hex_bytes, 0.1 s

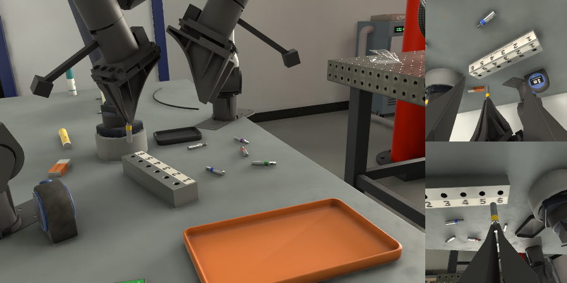R -151 163 620, 25 91 32, -75 -2 66, 4. L -12 135 614, -51 85 -13, -12 -22 -97, 75. Camera 1132, -2 33 94, 100 5 0

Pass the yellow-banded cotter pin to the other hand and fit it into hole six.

7C97F983383C7A17EDFFF80080080080080080000C
